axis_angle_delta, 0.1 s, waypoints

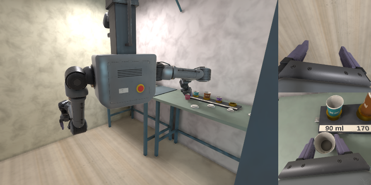R 302 -820 856, 30 -64 -71, -91 -42 0, 57. L 500 332 676, 7 -6 -100, -19 -98 4, 94. Base. Camera -745 277 1299, 86 -43 -28, -45 -89 -1

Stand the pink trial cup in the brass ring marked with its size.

right position: 0.0 0.1 0.0; rotation: -0.07 -0.29 -0.95 0.4; gripper: 5.4
left position: 0.0 0.0 0.1
base: 0.1 0.0 0.0
